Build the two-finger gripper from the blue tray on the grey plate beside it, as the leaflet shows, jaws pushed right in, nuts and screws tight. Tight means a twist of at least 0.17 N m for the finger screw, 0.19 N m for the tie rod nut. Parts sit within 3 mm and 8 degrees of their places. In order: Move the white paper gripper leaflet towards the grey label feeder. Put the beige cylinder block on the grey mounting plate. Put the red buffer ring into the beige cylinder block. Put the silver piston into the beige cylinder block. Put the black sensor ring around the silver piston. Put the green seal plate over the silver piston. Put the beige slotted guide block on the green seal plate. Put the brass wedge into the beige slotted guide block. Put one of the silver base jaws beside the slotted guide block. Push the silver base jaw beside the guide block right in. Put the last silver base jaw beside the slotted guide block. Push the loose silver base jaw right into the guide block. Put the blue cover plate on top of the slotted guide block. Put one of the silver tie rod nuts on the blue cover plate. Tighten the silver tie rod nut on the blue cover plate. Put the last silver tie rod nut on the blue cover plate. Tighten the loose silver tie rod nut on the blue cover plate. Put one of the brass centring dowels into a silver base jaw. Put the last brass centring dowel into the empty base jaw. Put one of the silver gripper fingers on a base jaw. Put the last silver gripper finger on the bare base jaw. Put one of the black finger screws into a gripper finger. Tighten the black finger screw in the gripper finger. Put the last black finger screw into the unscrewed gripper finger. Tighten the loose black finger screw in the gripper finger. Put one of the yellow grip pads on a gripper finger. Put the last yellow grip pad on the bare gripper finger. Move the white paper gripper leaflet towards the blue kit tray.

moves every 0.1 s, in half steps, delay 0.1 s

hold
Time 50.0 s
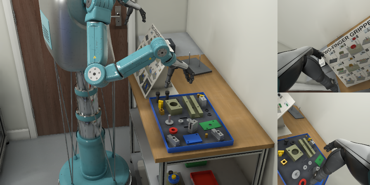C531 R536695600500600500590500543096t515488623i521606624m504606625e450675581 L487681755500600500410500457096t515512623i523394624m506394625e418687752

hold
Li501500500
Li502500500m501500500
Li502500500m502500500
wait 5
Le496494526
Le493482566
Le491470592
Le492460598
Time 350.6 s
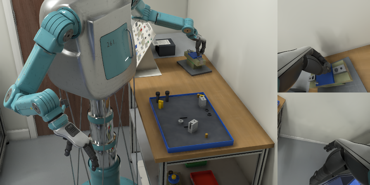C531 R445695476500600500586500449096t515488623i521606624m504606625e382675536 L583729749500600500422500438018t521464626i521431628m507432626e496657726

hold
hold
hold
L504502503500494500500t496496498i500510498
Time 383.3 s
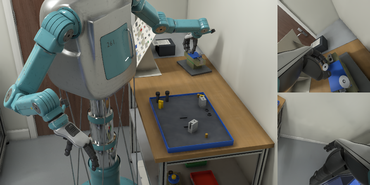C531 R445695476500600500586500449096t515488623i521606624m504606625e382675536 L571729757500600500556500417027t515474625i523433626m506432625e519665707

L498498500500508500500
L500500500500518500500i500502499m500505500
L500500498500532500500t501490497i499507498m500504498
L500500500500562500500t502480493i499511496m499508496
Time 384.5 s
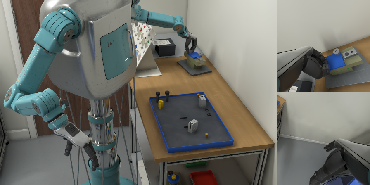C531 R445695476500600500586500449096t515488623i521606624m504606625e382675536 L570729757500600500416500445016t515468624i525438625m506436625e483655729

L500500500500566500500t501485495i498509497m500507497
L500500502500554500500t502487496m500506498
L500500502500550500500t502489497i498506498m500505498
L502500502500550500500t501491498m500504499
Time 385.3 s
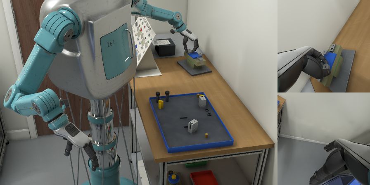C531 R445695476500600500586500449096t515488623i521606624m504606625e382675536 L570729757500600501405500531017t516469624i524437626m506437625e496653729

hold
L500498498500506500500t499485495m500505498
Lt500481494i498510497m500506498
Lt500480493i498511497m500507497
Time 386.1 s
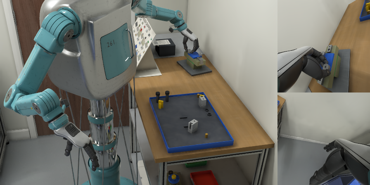C531 R445695476500600500586500449096t515488623i521606624m504606625e382675536 L570729757499600500406499533019t515470624i525438625m506436624e499653728

L500498500500446500500t501501500i500498500m500498500
L500500500500442500500t501502500i500498500m500497500
L498502498500444500500t501502500i500497500m500498500
L499500496500452498500e496454522
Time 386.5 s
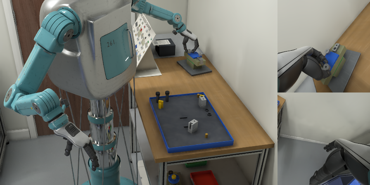C531 R445695476500600500586500449096t515488623i521606624m504606625e382675536 L570729758499600500400499491024t516473624i525434625m506433625e489645734

L501500496498456498500t500501500i499498500e496474511
L500500498498458500500t499501500m500499501e486510497
L500500500500456500500
L500500500500452500500
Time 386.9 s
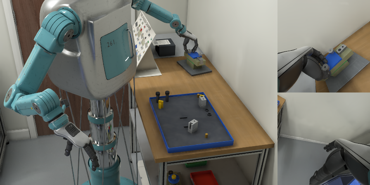C531 R445695476500600500586500449096t515488623i521606624m504606625e382675536 L570729757499600500408499461027t515474624i524432625m507432625e486645734

L502500500500430500500
L502500500502408500500e506576456
L502500502502392500500
L502498502502388500500
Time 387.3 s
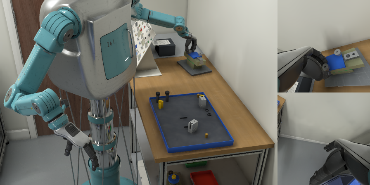C531 R445695476500600500586500449096t515488623i521606624m504606625e382675536 L570729757500600499439499421027t515474624i524432625m507432625e485656728

L502500500502388500500
L502500498502388500500e602524449
L500500498502388502500
L502500500502394502500
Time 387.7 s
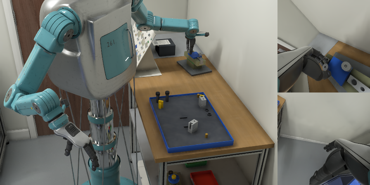C531 R445695476500600500586500449096t515488623i521606624m504606625e382675536 L571729757501600500526500403027t515474624i524432625m507432625e507666714

L500500500500428502500
L498500500500470502500
hold
L498500500
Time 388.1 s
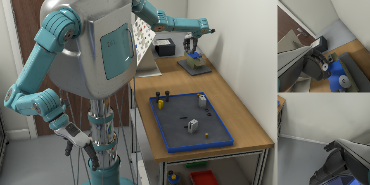C531 R445695476500600500586500449096t515488623i521606624m504606625e382675536 L571729757500600500556500417027t515474624i524432625m507432626e518664709

hold
Lt500496500i500504500m500505500
L500500500500504500500i500505500m500506500
L500500500500510500500t500496500i500505500
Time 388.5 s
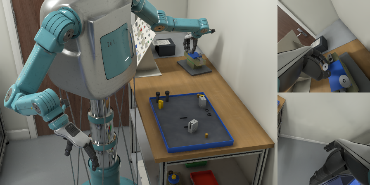C531 R445695476500600500586500449096t515488623i521606624m504606625e382675536 L571729757500600500555500416022t515472624i524435625m507435626e518664710

L500500498500520500500t500499500i500501500m500502499
L500500498500540500500t501489497i499505498m500506497
L502500500500572500500t502478492i498511496m499511495
L500500500500598500500t503473490i498514495m499514494
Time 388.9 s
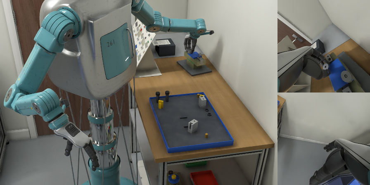C531 R445695476500600500586500449096t515488623i521606624m504606625e382675536 L571729757500600500527500404017t515469624i524437625m506436625e508666714

L500500500498610500500t503473489i498514495m499515493e395480559
L500500500498612500500t503472488i498515495
L500500500498612500500t503474489i498514495m500514494
L500498500498606500500t502476490i498513495m500513494
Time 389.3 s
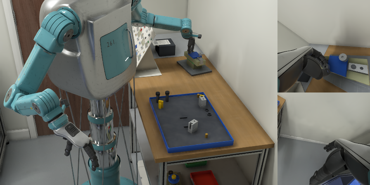C531 R445695476500600500586500449096t515488623i521606624m504606625e382675536 L570729757499600500448499414015t516468623i524437625m506437625e488660725

L500500500500592500500t502478491i497512496m500512495e475434544
L502500500498580498500t502481493i497510497m500511496
L500500498498570500500t502482493i498509497m500510496
L500500500498558500500t502482494m500509496e522450521
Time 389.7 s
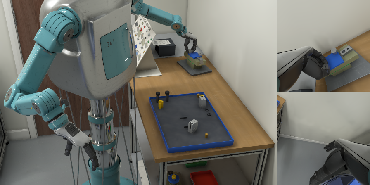C531 R445695476500600500586500449096t515488623i521606624m504606625e382675536 L570729757499600500411499454016t515468623i523437625m506437625e485649732

L500500500500548500500t502483494
L502498502500544500500t501484494i499508497e503516493
L502498500500544500500t501485495i499508498m499508497
L502500500498552500500t500484495
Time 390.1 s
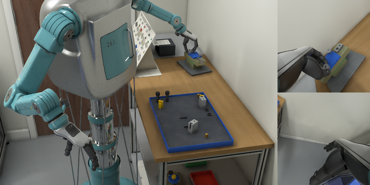C531 R445696476500600500586500449096t515488623i521606624m504606625e382675536 L570729757499600500401499488017t516469623i524437625m507437625e489644734

L500500500500562500500t501478492i498511497m499510496
L500500500500572500500t501475490i498512495m500511495
L502500498500562500500
L502498498498534500500
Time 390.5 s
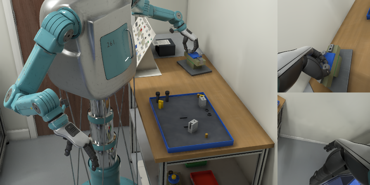C531 R445695476500600500586500449096t515488623i521606624m504606625e382675536 L570729757500600500407500537016t515469623i524438624m506438625e499653728

Lt502474490
hold
Lt502478492i498510497m500510496
Lt501481494i498508498m500508497
L500498500502488500500t500493498i499503499m500503499
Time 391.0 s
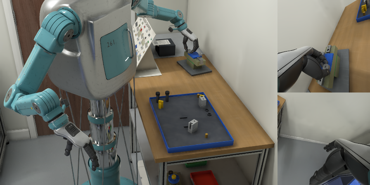C531 R445695476500600500586500449096t515488623i521606624m504606625e382675536 L570729757500600500409500541016t515469624i524438624m506438625e502652727

L500500500502474500500t500501500i500500499m499500500
L500500500500458500500i500499500m500499500
L500500500500446500500t501501500i500498500m500498500e449476523
L500500500500442500500t501501499i500497500m500497499
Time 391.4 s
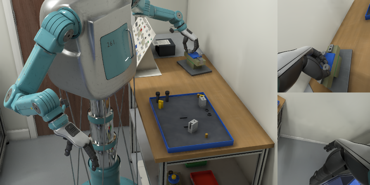C531 R445695476500600500586500449096t515488623i521606624m504606625e382675536 L570729757499600500402499519020t514471624i524436624m506436625e492650731

L498500498500444498500t501502500i500497500m500497500
L498500498500448498500e493452523
L499500496498456500500i500501500e496472511
L501500496498458500500t500501500i500500501m500499500
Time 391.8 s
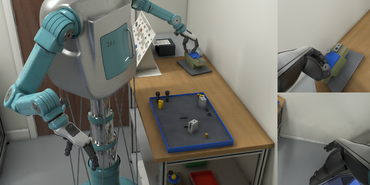C531 R445695476500600500586500449096t515488623i521606624m504606625e382675536 L570729757499600501401499485025t515473624i524433624m506433625e489643735

L500500500498458500500i500499500m500499500
L502500500500456498500i500498500
L502500500500438500500m500499500
L502500502502414500500
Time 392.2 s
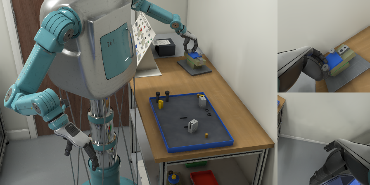C531 R445695476500600500586500449096t515488623i521606624m504606625e382675536 L570729757499600499413499451027t515474624i524433625m506432625e485650732

L502500502502396500500t500501501
L502500500502388500500i499500501
L502500500502386500500e577546450
L500500500502386500500
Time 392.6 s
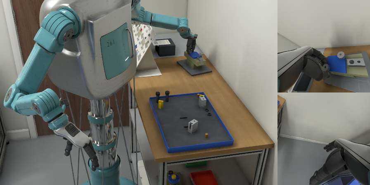C531 R445695476500600500586500449096t515488623i521606624m504606625e382675536 L571729757500600499470499405028t515475625i524432625m506432625e494664721

L500500500502388502500
L502500498502392502500
L502498498502416502500
L498500498500458502500
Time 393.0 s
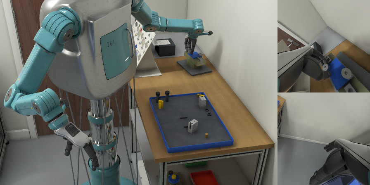C531 R445695476500600500586500449096t515488623i521606624m504606625e382675536 L571729757501600500546500411028t515475625i523432626m506432625e517664710

hold
hold
hold
L500500500500502500500t500496500i500504500m500502501
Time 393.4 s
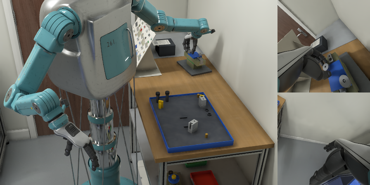C531 R445695476500600500586500449096t515488623i521606624m504606625e382675536 L571729757500600500555500417028t515475625i523432626m506432625e518664709

L500498500500506500500t500494500i500506500m500504501
L500500500500516502500t500494500m500505500
L500500500500532500500t500496499i500503499m500502499
L500500500500564500500t501489496i499506497m500505497
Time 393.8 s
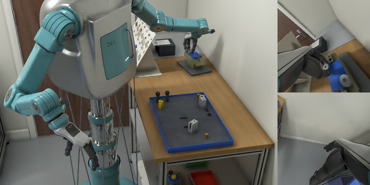C531 R445695476500600500586500449096t515488623i521606624m504606625e382675536 L571729757499600500548500412020t515470625i524436626m506435626e514665711

L500500500500594500500t501483494i499509497m500507497e398502553
L498500500498608500500t501480493i499510497m500509496
L498500500498612500500t502472488i498514495m500513494
L498500502498612500500t502470487i497516494m499514494e418456553
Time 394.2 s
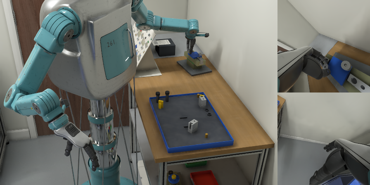C531 R445696476500600500586500449096t515488623i521606624m504606625e382675536 L571729757499600500493500400017t516468624i524437625m506436625e498665719

L500500502500610500500m499514494
L500498502500596500500
L500500502498582500500t502472488i498515495m500513495e492430541
L500500502498574500500t501475489i498514495m500512495
